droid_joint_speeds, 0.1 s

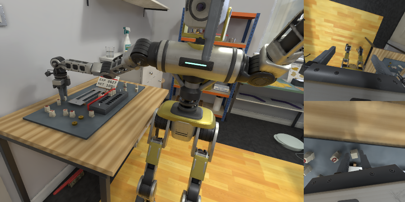R joints -40 49 79 56 -132 95 -3, 4 -739 41, 0 0 -100, -94 -33 0, 30. L joints 141 11 -121 63 141 -101 42, 458 83 464, 0 0 -100, 0 -100 0, 110. Torso joints 406. Base. Camera 698 18 491, -87 -24 -43, -31 95 9

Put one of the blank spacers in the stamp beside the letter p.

[0.00, 0.00, 0.00, 0.00, 0.00, 0.00, 0.00, 0.88, 0.00, 0.00, 0.00, 0.00, 0.00, 0.00, 0.00, 0.00, 0.000, 0.000, 0.000, 0.00]
